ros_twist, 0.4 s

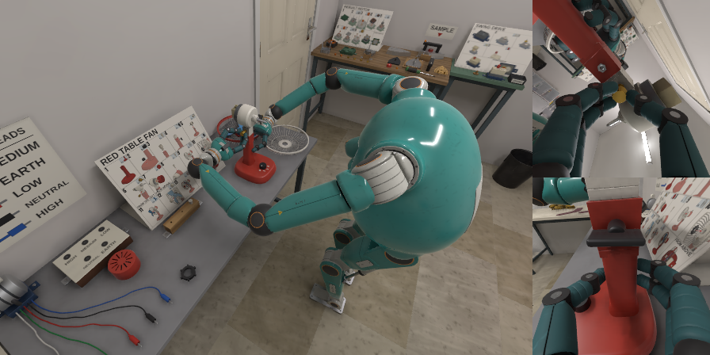R 575 41 111, 0 97 -26, 100 0 -1, 33, tips 0 -25 145, 12 25 146, -12 25 146. L 576 97 213, -5 -100 1, 74 -3 67, 9, tips 0 14 146, 12 -12 146, -12 -13 147. Base. Camera 88 746 796, 34 -61 -71, -86 -51 2

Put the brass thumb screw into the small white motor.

right_twist: {linear: {x: 0.000, y: 0.000, z: 0.000}, angular: {x: 0.00, y: 0.00, z: 0.00}}
right_gripper: {position: 0.018}
right_thumb: {thumb_x: 0.000, thumb_y: 0.000, thumb_z: 0.000}
right_index: {index_x: 0.000, index_y: 0.000, index_z: 0.000}
right_middle: {middle_x: 0.000, middle_y: 0.000, middle_z: 0.000}
left_twist: {linear: {x: -0.006, y: -0.002, z: 0.002}, angular: {x: 0.03, y: -2.16, z: 0.00}}
left_gripper: {position: 0.000}
left_thumb: {thumb_x: 0.000, thumb_y: 0.000, thumb_z: 0.000}
left_index: {index_x: 0.000, index_y: 0.000, index_z: 0.000}
left_middle: {middle_x: 0.000, middle_y: 0.000, middle_z: 0.000}
cmd_vel: {linear: {x: 0.000, y: 0.000}, angular: {z: 0.000}}
